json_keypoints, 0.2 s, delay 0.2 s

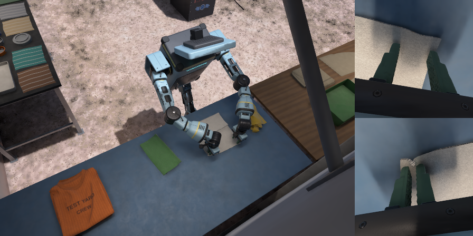R 612 -149 816, 0 1 -100, -100 7 0, 9. L 630 75 828, 1 0 -100, 100 -6 1, 40. Base. Camera 1058 -807 2323, -45 34 -83, 53 85 6
{"right": {"points": [611.9, -149.8, 936.4, 626.3, -149.8, 816.4, 597.5, -147.8, 816.4]}, "left": {"points": [628.6, 75.1, 947.6, 659.6, 73.5, 827.9, 599.8, 77.4, 827.3]}, "base": [0.0, 0.0, 0.000]}

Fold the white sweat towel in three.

{"right": {"points": [611.8, -150.3, 934.3, 625.0, -150.6, 814.3, 598.5, -148.8, 814.3]}, "left": {"points": [628.7, 75.0, 936.1, 659.6, 73.5, 816.3, 599.8, 77.3, 815.8]}}
